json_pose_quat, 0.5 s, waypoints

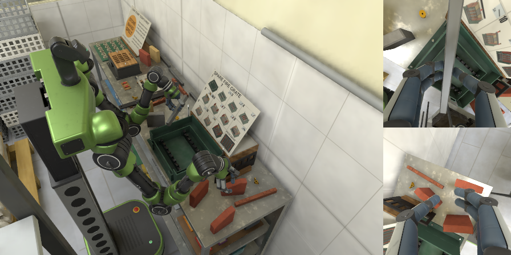R 484 -429 234, 27 -27 -92, -88 -46 -12, 27, tips 0 -22 145, 12 22 147, -12 22 147. L 507 125 234, 16 -7 -98, 60 -79 16, 12, tips 0 17 144, 12 -13 146, -12 -13 146. Base. Camera 14 -918 1247, 35 61 -71, 87 -49 1
{"right": {"position": [0.484, -0.429, 0.234], "rotation": [0.046, 0.832, -0.518, 0.191], "gripper": 0.027, "thumb": [0.000, -0.022, 0.145], "index": [0.012, 0.022, 0.147], "middle": [-0.012, 0.022, 0.147]}, "left": {"position": [0.507, 0.125, 0.234], "rotation": [0.061, 0.943, 0.320, 0.067], "gripper": 0.012, "thumb": [0.000, 0.017, 0.144], "index": [0.012, -0.013, 0.146], "middle": [-0.012, -0.013, 0.146]}, "base": [0.000, 0.000, 0.000]}

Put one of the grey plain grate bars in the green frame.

{"right": {"position": [0.484, -0.430, 0.234], "index": [0.012, 0.023, 0.146], "middle": [-0.012, 0.023, 0.146]}, "left": {"position": [0.476, -0.025, 0.151], "rotation": [-0.016, 0.999, 0.043, 0.017], "gripper": 0.000, "thumb": [0.000, -0.001, 0.137], "index": [0.012, 0.005, 0.138], "middle": [-0.012, 0.004, 0.139]}}
